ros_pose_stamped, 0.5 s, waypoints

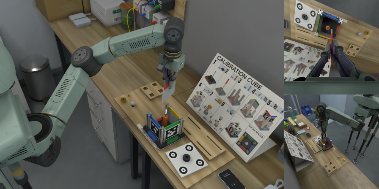R 767 6 276, 1 0 -100, -36 93 0, 3. Base. Camera 250 -649 985, 37 63 -68, 86 -50 1
pose: {position: {x: 0.7668, y: 0.0056, z: 0.2756}, orientation: {x: -0.184, y: 0.983, z: -0.001, w: 0.006}}
gripper: {position: 0.0031}
base: {forward: 0.0000, left: 0.0000, turn_left: 0.000}

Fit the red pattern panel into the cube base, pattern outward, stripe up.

pose: {position: {x: 0.7341, y: 0.0220, z: 0.2264}, orientation: {x: -0.021, y: 1.000, z: -0.001, w: 0.001}}
gripper: {position: 0.0000}
